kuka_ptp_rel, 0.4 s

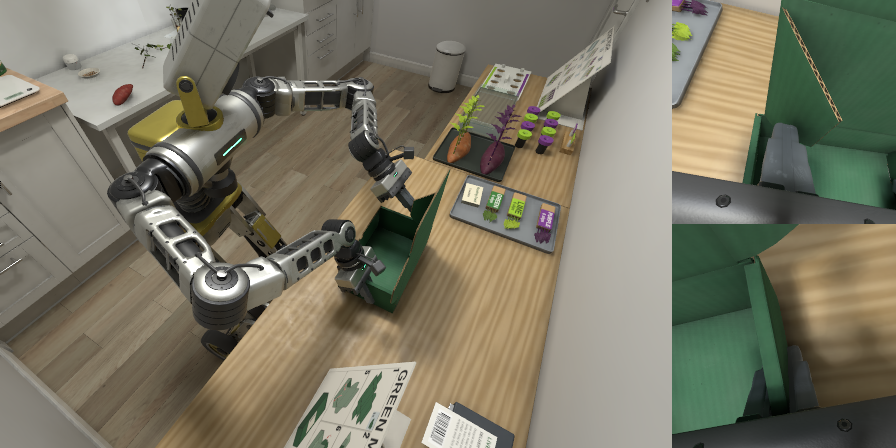R joints 90 26 -107 100 -121 71 -91, 513 -85 797, 46 -5 -89, -10 -100 0, 9. L joints 80 45 -82 116 38 -71 67, 544 132 916, 76 -12 -64, -16 -99 -1, 0. Torso joints 315. Base. Camera 600 -515 1552, -26 61 -75, 92 40 1

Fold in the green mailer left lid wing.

R: PTP_REL {A1 0.30, A2 0.09, A3 0.16, A4 0.26, A5 0.26, A6 0.26, A7 -0.06}
R: GRIP(0.0)
L: PTP_REL {A1 0.94, A2 -9.55, A3 -0.88, A4 -11.41, A5 -0.99, A6 -0.24, A7 1.35}
SET_torso({t1 -2.5})
